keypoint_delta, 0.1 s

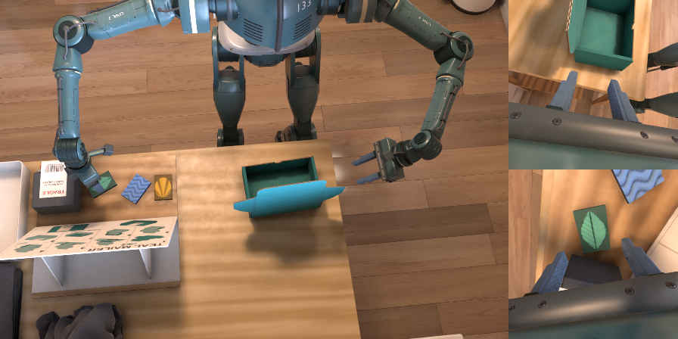R -446 1480 540, 1 100 0, 59 -1 -81, 79. L 327 1405 536, -70 70 -9, -14 0 99, 45. Base. Camera 2323, 2 93 36, 100 -2 0

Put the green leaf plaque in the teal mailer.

R506541500506500499495501504 L500500500 B500500500
